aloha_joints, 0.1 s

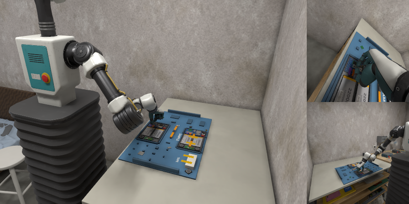R joints -33 45 120 16 -48 36, 318 -378 28, 0 -1 -100, 100 -9 0, 0, tips 18 35 107, 20 54 106, 6 45 63, -10 43 56, -22 42 51. Torso joints 458. Base. Camera -761 -780 682, 86 32 -40, 36 -93 0
[-0.572, 0.788, 2.097, 0.274, -0.843, 0.624, 0.00, 0.018, 0.035, 0.107, 0.020, 0.054, 0.106, 0.006, 0.045, 0.063, -0.010, 0.043, 0.056, -0.022, 0.042, 0.051, 0.458, 0.000, 0.000, 0.000]

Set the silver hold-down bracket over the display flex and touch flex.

[-0.611, 0.809, 2.100, 0.319, -0.782, 0.552, 0.00, 0.019, 0.044, 0.102, 0.020, 0.050, 0.104, 0.006, 0.045, 0.063, -0.011, 0.043, 0.056, -0.021, 0.041, 0.051, 0.458, 0.000, 0.000, 0.000]
